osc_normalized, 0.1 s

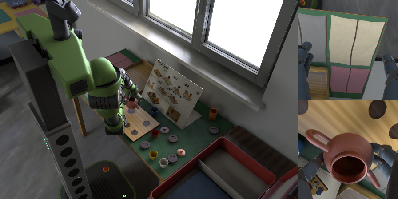R 409 123 97, 0 -1 -100, -76 65 0, 77, tips 0 -47 145, 12 46 146, -12 47 146. L 267 622 224, 0 0 -100, -9 100 0, 126, tips 0 75 145, 12 -74 147, -12 -74 147. Base. Camera -243 -979 1338, 42 59 -69, 81 -58 0

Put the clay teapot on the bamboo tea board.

[-0.003, 0.004, -0.035, 0.000, 0.000, 0.000, 0.02, 0.000, 0.000, 0.000, 0.000, 0.000, 0.000, 0.000, 0.000, 0.000, 0.000, 0.000, 0.000, 0.000, 0.000, 0.000, -1.00, 0.000, 0.000, 0.000, 0.000, 0.000, 0.000, 0.000, 0.000, 0.000, 0.000, 0.000, 0.000]
